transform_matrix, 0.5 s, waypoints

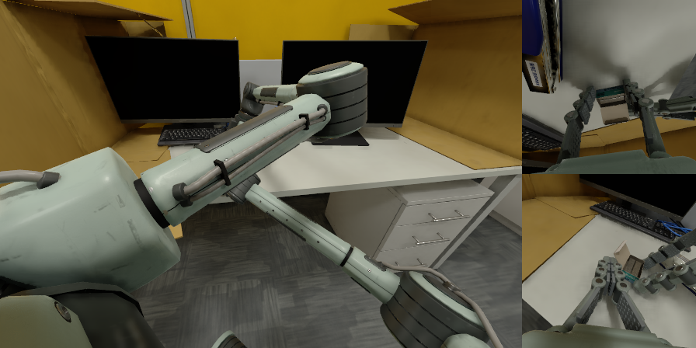R 460 496 768, 32 88 -35, 94 -34 0, 0. L 537 480 763, -28 25 -93, -68 -73 0, 54. Camera 139 53 1108, 66 50 -56, 60 -80 0
right matrix: 0.118 0.939 0.322 0.460 0.324 -0.343 0.882 0.496 0.939 0.000 -0.345 0.768; gripper: 0.000
left matrix: 0.680 -0.679 -0.276 0.537 -0.631 -0.734 0.253 0.480 -0.375 0.002 -0.927 0.763; gripper: 0.054

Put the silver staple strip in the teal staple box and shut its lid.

right matrix: 0.119 0.940 0.321 0.473 0.324 -0.342 0.882 0.488 0.938 -0.001 -0.346 0.790
left matrix: 0.677 -0.683 -0.274 0.537 -0.633 -0.730 0.256 0.480 -0.375 0.000 -0.927 0.762; gripper: 0.047
